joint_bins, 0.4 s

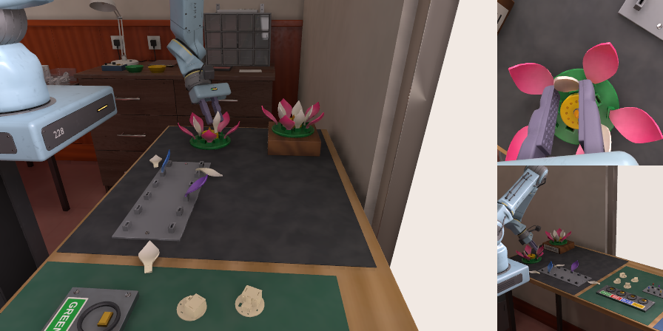R joints -6 58 38 125 -117 78 -37, 457 151 77, 36 -45 -82, -73 -68 5, 21. Torso joints 569. Camera 609 -618 324, -6 90 -44, 100 7 0

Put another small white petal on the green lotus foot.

127 129 127 127 128 128 127 44 128
